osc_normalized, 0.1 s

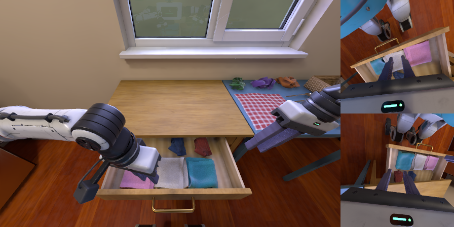R 347 -281 942, 0 33 -94, 0 94 33, 42. L 272 65 882, -1 -19 -98, 26 95 -19, 30. Base. Head 0 45. Camera 151 0 1289, 71 0 -71, 0 -100 0

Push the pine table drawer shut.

[0.000, 0.000, 0.000, 0.000, 0.000, 0.000, 0.34, -0.018, -0.003, -0.006, -0.004, -0.020, -0.094, 0.58, 0.000, 0.000, 0.000, 0.000, 0.000]
